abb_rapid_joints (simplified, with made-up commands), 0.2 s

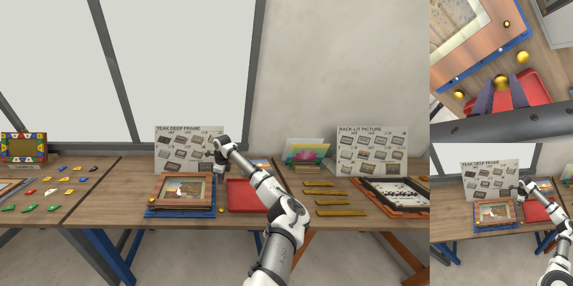R joints 41 78 -76 80 75 -101 -35, 837 -26 64, 0 1 -100, 94 -34 0, 26. Torso joints 674. Base. Camera 260 1 628, 86 1 -51, 1 -100 0
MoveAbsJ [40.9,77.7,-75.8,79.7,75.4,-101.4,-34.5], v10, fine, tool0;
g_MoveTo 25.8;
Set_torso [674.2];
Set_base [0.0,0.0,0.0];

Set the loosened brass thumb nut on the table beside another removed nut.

MoveAbsJ [41.6,74.3,-78.7,79.5,72.2,-97.6,-26.9], v300, fine, tool0;
g_MoveTo 21.1;
Set_torso [675.1];
Set_base [0.1,-0.2,0.0];
